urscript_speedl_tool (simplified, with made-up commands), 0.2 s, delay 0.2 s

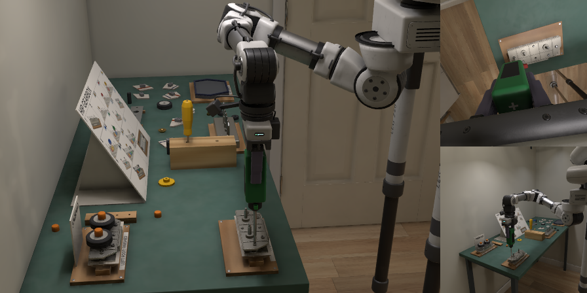R 63 555 1111, -2 100 0, -5 0 100, 42. Base. Camera 781, -1 41 91, 100 1 0

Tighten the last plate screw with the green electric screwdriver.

speedl(in_tool([0.001, 0.000, -0.035, 0.00, -0.01, -0.10]), a=5)
rq_move(181)
set_base([0.000, 0.000, 0.00])
